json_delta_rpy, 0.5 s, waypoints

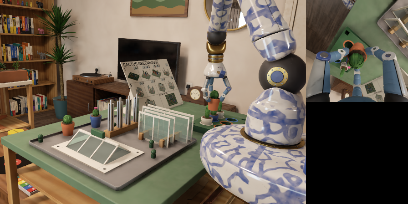R 345 -275 171, -4 -8 -100, 98 17 -6, 44, tips 0 -30 146, 26 15 146, -25 15 146. Base. Camera -59 727 410, 56 -79 -25, -80 -59 6

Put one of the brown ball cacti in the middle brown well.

{"arm": {"position": {"x": -16.6, "y": -121.2, "z": -61.5}, "rotation": {"roll": -0.6, "pitch": -0.2, "yaw": 0.0}, "grip": 0.20, "thumb": {"thumb_x": 0.0, "thumb_y": 18.1, "thumb_z": -7.1}, "index": {"index_x": -23.0, "index_y": -13.1, "index_z": -11.0}, "middle": {"middle_x": 23.1, "middle_y": -13.5, "middle_z": -11.6}}, "base": {"forward": 0.1, "left": 0.1, "turn_left": 0.0}}
